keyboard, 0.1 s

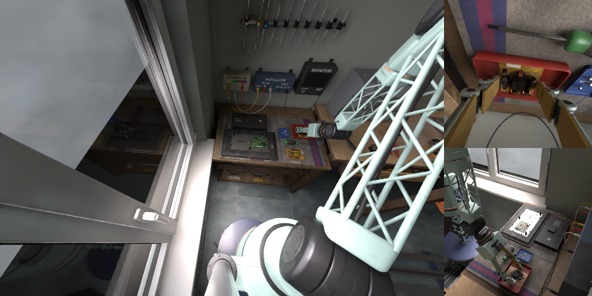R 600 837 690, 6 76 64, -100 0 9, 79. Camera 882, 0 84 54, 100 0 0

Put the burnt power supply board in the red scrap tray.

> z10
